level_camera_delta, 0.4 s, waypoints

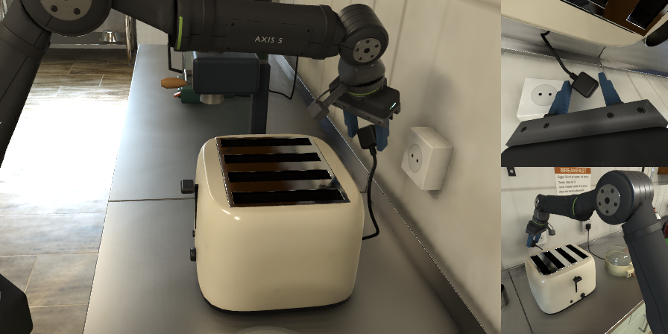R 232 360 796, 29 89 36, -70 -6 71, 52. Camera 1455, 2 48 88, 100 -5 0

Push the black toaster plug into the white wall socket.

R511487446556555505490
